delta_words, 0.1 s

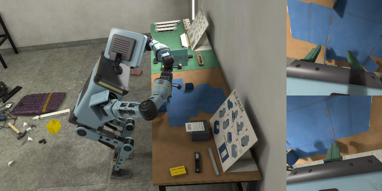R 28 1223 1428, 0 100 0, -2 0 -100, 0. L 52 1223 1635, 0 100 0, -1 0 -100, 81. Base. Camera 1326, -8 63 78, 99 12 0

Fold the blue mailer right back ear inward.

R right 42 down 1 near 30 tipaway 0 open 1 L right 43 down 14 near 25 tipaway 0 open 29
